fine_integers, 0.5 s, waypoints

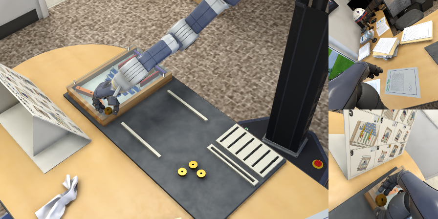R 526 -456 71, 0 0 -100, 21 -98 0, 34, tips 15 22 124, 24 71 126, 6 72 125, -10 40 63, -22 40 56. L 370 334 414, 0 0 -100, -100 0 0, 96, tips 15 12 123, 21 -106 124, 4 -106 125, -13 -107 122, -28 -104 102. Base. Camera 1179 297 1189, -52 -40 -76, -58 82 -4
52570,-45580,7146,-31193,-3373,33,3444,1479,2203,12420,2425,7102,12556,636,7191,12508,-993,4049,6252,-2180,3980,5632,37041,33391,41351,22191,-22176,-12,9600,1503,1199,12309,2110,-10565,12424,400,-10619,12530,-1254,-10691,12154,-2814,-10436,10222,0,0,0

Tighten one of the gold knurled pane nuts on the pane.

52579,-45597,7175,-25005,-18978,17,3447,1468,2180,12345,2425,7046,12487,636,7170,12502,-992,4009,6567,-2098,3987,5907,37084,33388,41325,22218,-22195,-3,9600,1503,1199,12309,2110,-10565,12424,400,-10619,12530,-1254,-10691,12154,-2814,-10436,10222,-22,-2,0
